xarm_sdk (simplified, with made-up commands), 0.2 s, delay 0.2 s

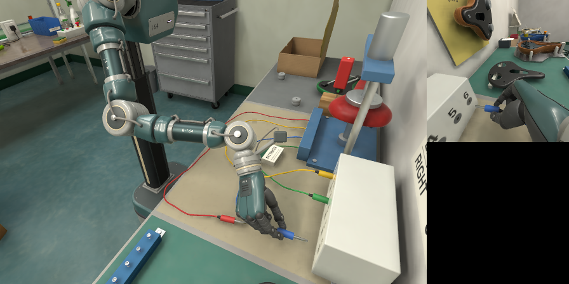R 690 -360 61, 66 3 -75, 5 -100 0, 3, tips 15 34 125, 16 60 126, 7 45 63, -10 42 57, -22 42 51. Base. Camera 734 -684 554, -42 66 -62, 86 51 -4
arm.set_servo_cartesian([689.7, -359.6, 61.0, 180.0, -41.2, 2.8])
arm.set_gripper_position(31)
arm.move_thumb(14.6, 34.0, 125.0)
arm.move_index(16.2, 59.6, 126.1)
arm.move_middle(6.6, 45.3, 63.1)
arm.move_ring(-10.0, 42.4, 56.6)
arm.move_little(-21.7, 41.6, 51.3)
base.move(0.0, 0.0, 0.0)

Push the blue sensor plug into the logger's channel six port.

arm.set_servo_cartesian([704.2, -362.3, 62.5, 179.7, -41.2, 3.1])
arm.set_gripper_position(0)
arm.move_thumb(15.8, 44.7, 121.9)
arm.move_index(17.5, 49.4, 123.0)
arm.move_middle(6.6, 45.3, 63.0)
arm.move_ring(-10.5, 42.1, 56.3)
arm.move_little(-21.2, 41.3, 50.7)
base.move(0.1, 0.1, 0.0)
